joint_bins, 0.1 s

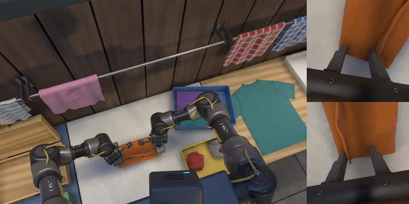R joints 61 13 -109 93 -62 -28 75, 381 -84 42, 0 5 -100, 100 4 0, 45. L joints 60 20 -110 98 -55 -44 72, 413 122 38, 22 -5 -97, -98 -4 -22, 44. Torso joints 881. Camera 109 27 1284, 39 -13 -91, -31 -95 0

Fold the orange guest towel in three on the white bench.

128 128 128 128 128 128 128 104 128 128 129 129 125 130 131 102 128
